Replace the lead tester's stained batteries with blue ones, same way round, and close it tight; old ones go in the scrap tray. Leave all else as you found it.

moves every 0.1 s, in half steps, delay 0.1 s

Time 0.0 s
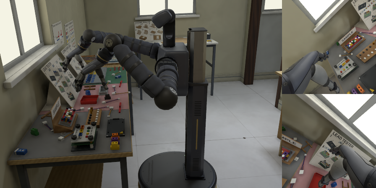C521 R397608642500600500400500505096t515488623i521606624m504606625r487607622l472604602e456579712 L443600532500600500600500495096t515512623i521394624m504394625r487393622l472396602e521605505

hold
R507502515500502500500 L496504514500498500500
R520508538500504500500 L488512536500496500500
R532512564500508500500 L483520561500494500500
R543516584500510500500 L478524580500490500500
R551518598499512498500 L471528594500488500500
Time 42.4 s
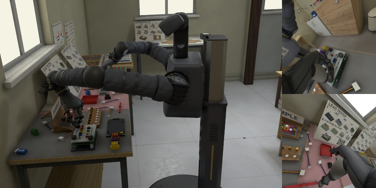C521 R444626644500600499408500540096t515488623i521606624m504606625r487607622l472604602e510592701 L414644539500600501420500561017t516468624i523436625m506436625r490458556l478458551e452581505

L464498472497606503500e511470488
L464498472498608501500
L466500474498608501500
L465500477500608503500
L465500477500608503500
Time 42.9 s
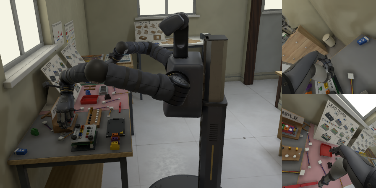C521 R444626644500600499408500540096t515488623i521606624m504606625r487607622l472604602e510592701 L405644532501600500509500600017t516468624i523436625m506436625r490458556l478458551e455573500

L467506475500606503500
L470518476500598503500t502490497i500505498r500499499
L479546484500568503500
L489572493501536502500e499544470
L494572499501514502500e490546488
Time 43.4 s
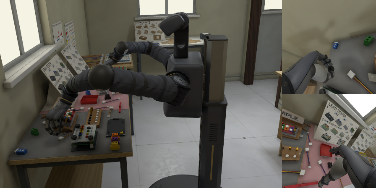C521 R444626643500600499408500540096t515488623i521606624m504606625r487607622l472604602e510592701 L398649527500600499576500565017t516468624i524436625m506436625r490457556l478458551e462574481

L499558498e490532498
L500540500
L503528500t500493498i499504499m500504499
L501516502t500498500i500501500m500501500
L500506500t500501500i500499500m500499500
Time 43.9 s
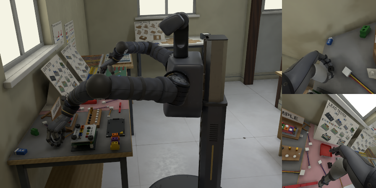C521 R444626644500600499408500540096t515488623i521606624m504606625r487607622l472604602e510592701 L398664527500600500580500560018t516468624i524436625m506436625r490457556l478458551e460582481

Lt500502500i500498500m500498500
Lt500503500i500496500m500496500
hold
Lt500504500i500498500m500499500r500501502l500501501
L500494500r500502504l500501504
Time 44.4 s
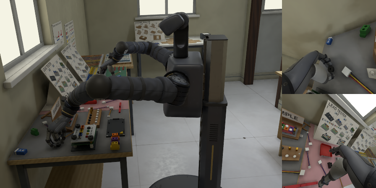C521 R444626644500600499408500540096t515488623i521606624m504606625r487607622l472604602e510592701 L397664527500600500580500560025t516472625i524432625m506432625r490457556l478458551e459583481

L500472500t499502500r500503505l500501503
L501446502r500501506l501501505
L503420503500502500500m500499500r500500503l501500503
L508410509500514500500r500500502l500500503
L524434529500546500500r500500502l500500502
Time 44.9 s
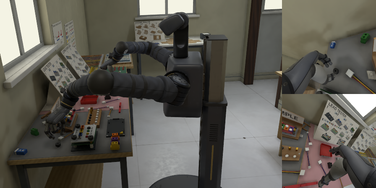C521 R444626644500600499408500540096t515488623i521606624m504606625r487607622l472604602e510592701 L398650527499600500581501559028t515475625i524432625m506432625r490459563l478460556e462578479

L542468548499578498500
L551490559499596498500r500500502e533498452
L552498561500600500500r500500502l501500501e531504456
L548500556502594499500e525510464
L542500551502582499500
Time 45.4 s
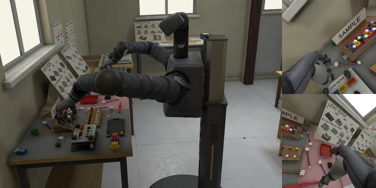C521 R444626644500600499408500540096t515488623i521606624m504606625r487607622l472604602e510592701 L408644539500600499600500494028t515475625i524432625m506431625r490460565l478460558e470575469

L533502540503566500500l500501501
L524504529503548500500
L513504515502526499500
hold
hold
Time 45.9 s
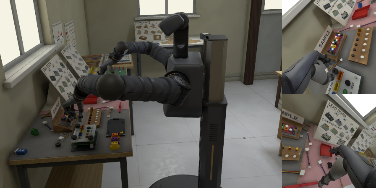C521 R444626644500600499408500540096t515488623i521606624m504606625r487607622l472604602e510592701 L416644549500600500582500443028t515475625i524432625m506431625r490460566l478461560e472577465

hold
hold
L500516500
L500532500
L502536499
L502528499t500495499i500503500m500504500
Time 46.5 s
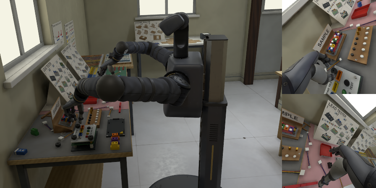C521 R444626644500600499408500540096t515488623i521606624m504606625r487607622l472604602e510592701 L416647549500600500582500443028t515475625i524432625m506431625r490460566l478461560e471579465

L500514500t500494499i499504500m500505500
Lt500495500m500505500
Lt500501500i500504500m500505500
L500500500i500504500
Lt500497499i500499500m500501499
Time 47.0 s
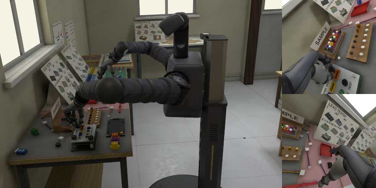C521 R444626644500600499408500540096t515488623i521606624m504606625r487607622l472604602e510592701 L416651549500600500582500443020t515472624i524437625m506437626r490460566l478461560e470581465

Lt500492498i499500499m500502498r500500498l501500498
Lt501488497i499502499m500504498r500500497
L500500500500494500500l501499497
L500500500500464500500i500503499m500505498r500500497e489518506
L500500500500430500500i500504499r500500497l501500497e475528520
L500502500500408500500t500496500i500501500m500504499r500500497l500500498
